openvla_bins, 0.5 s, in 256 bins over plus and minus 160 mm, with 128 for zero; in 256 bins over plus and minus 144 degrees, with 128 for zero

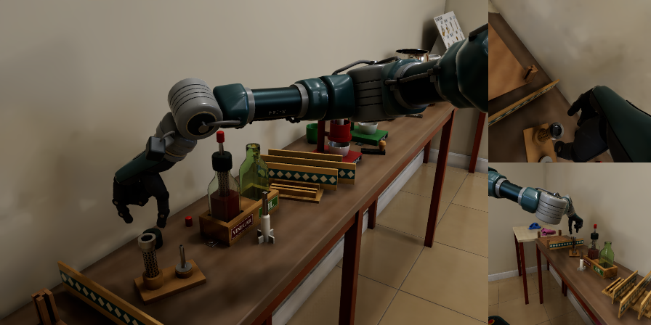R -171 95 729, 4 91 41, -96 -8 26, 30, tips 15 16 125, 15 77 125, 6 44 75, -10 40 66, -21 39 60. Base. Camera 533, -4 -91 -41

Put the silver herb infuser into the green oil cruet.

129 152 140 128 128 128 79 128 128 128 128 128 128 128 128 128 128 128 128 128 128 128 128 128 128
